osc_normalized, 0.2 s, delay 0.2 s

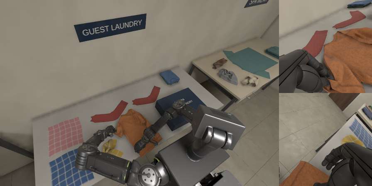R 279 104 52, 1 -8 -100, -15 99 -8, 35, tips 13 15 104, 17 63 105, 4 63 105, -11 63 102, -23 65 92. L 510 231 52, -20 -43 -88, -91 42 0, 0, tips 9 -40 103, 18 -41 105, 2 -43 107, -11 -38 103, -24 -40 92. Base. Camera 49 302 1116, 54 -34 -77, -48 -88 5

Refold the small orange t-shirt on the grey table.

[0.000, 0.000, 0.000, 0.000, 0.000, 0.000, 0.12, 0.000, 0.000, 0.000, 0.000, 0.000, 0.000, 0.000, 0.000, 0.000, 0.000, 0.000, 0.000, 0.000, 0.000, 0.000, -0.001, -0.001, -0.002, 0.000, 0.000, 0.000, 1.00, 0.000, 0.000, 0.000, 0.000, 0.000, 0.000, 0.000, 0.000, 0.000, 0.000, 0.000, 0.000, 0.000, 0.000, 0.000, 0.000, 0.000, 0.000]
